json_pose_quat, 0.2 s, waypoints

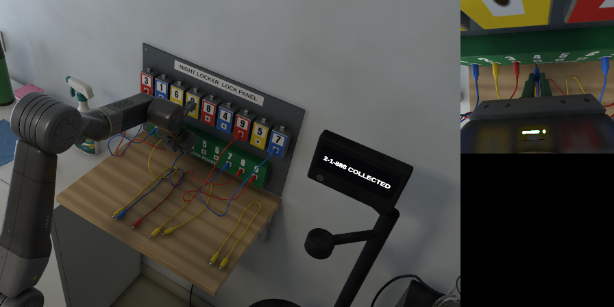R 630 -288 944, 45 -18 -88, -37 -93 0, 10. Base. Camera -433 -445 1858, 76 1 -65, 12 -99 12
{"arm": {"position": [0.630, -0.288, 0.944], "rotation": [0.045, 0.951, -0.183, 0.243], "gripper": 0.010}, "base": [0.000, 0.000, 0.000]}

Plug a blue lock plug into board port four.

{"arm": {"position": [0.637, -0.292, 0.944], "rotation": [0.046, 0.951, -0.179, 0.247], "gripper": 0.000}}
